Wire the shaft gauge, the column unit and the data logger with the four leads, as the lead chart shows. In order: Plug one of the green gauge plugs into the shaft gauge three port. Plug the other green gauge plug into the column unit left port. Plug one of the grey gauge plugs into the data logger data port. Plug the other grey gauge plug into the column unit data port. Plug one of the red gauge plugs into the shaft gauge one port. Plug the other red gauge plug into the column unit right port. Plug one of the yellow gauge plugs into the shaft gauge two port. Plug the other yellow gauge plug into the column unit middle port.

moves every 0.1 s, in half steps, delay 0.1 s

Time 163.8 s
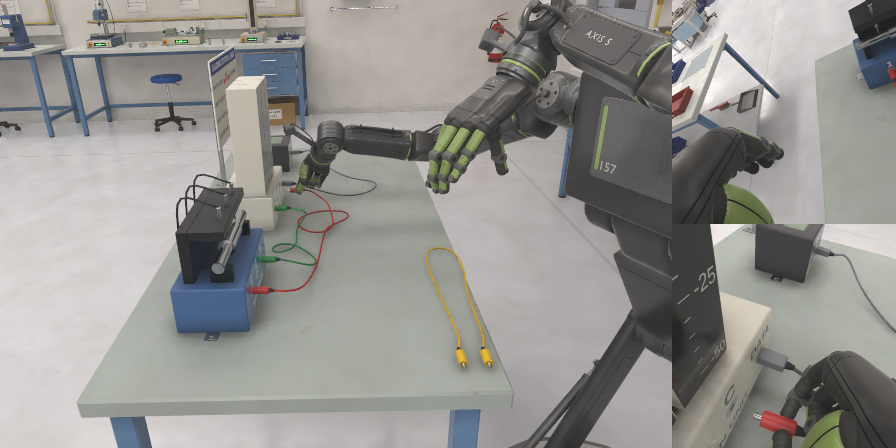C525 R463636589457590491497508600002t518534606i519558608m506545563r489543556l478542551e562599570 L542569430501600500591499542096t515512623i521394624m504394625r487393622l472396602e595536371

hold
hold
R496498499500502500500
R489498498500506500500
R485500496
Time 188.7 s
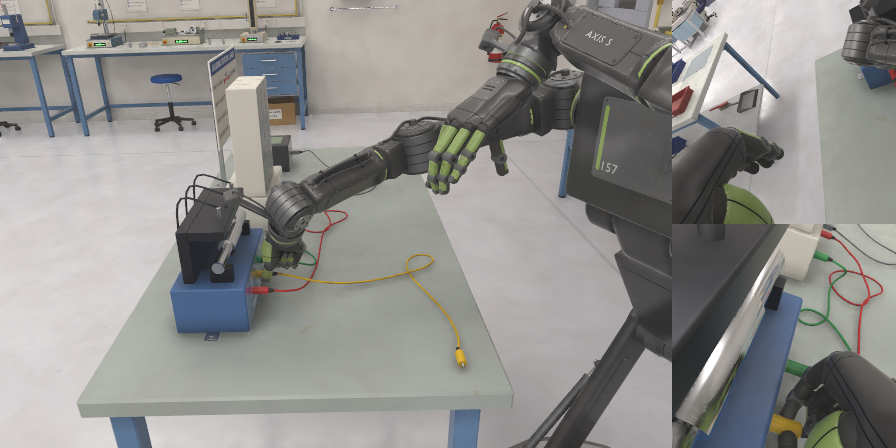C525 R457637476466594495508509599000t513536605i518557609m506545563r489543556l478541551e532577497 L541569429501600500591499542096t515512623i521394624m504394625r487393622l472396602e595536371

Rt499497500i500503500
Rt499495500i499504500
Rt502493502i499507499m500499505r500498503l501499504
Rt504495501m500499506r501497504l500499503
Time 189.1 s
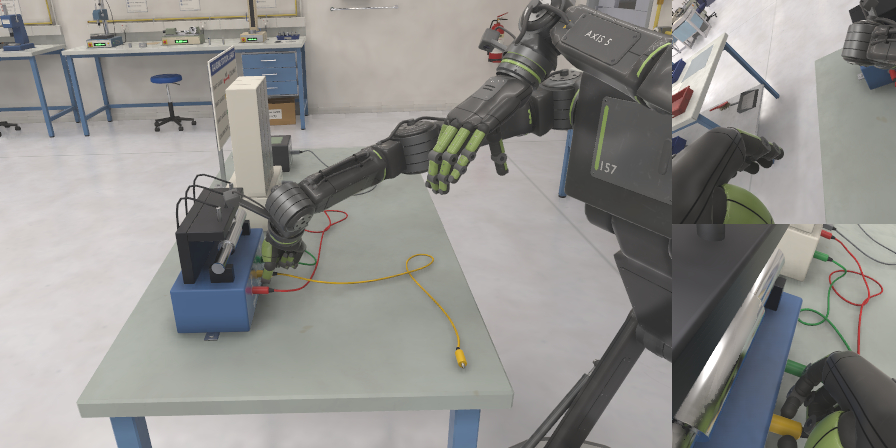C525 R457637476466594495509509599007t512531605i518561609m506545563r489543556l478541551e532578498 L541569429501600500591499542096t515512623i521394624m504394625r487393622l472396602e595536371

Rt504499500i499503499m500500506r500498506l501498506
Rt503498500i500503500m500500506l500499503
R508492501500498500500i500502500m500500505r500500502l500500503
R514484502r500500502l500500502
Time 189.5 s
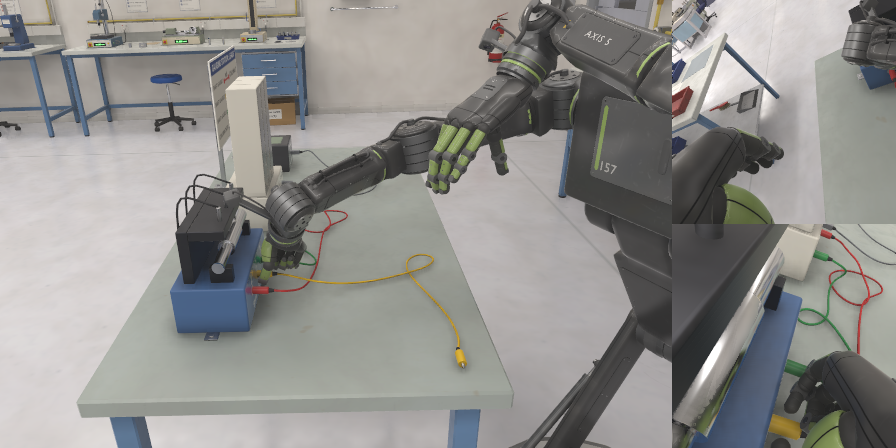C525 R457637477466594494508509599013t517527606i517567608m506544572r490540563l478539557e532578498 L542569430501600500591499542096t515512623i521394624m504394625r487393622l472396602e595535371

R526476500500494502500m500500502l501499502
R538472498500488502500r500500502l501500501
R551478492500480502500r500500502l501500501
R558484484500474502500
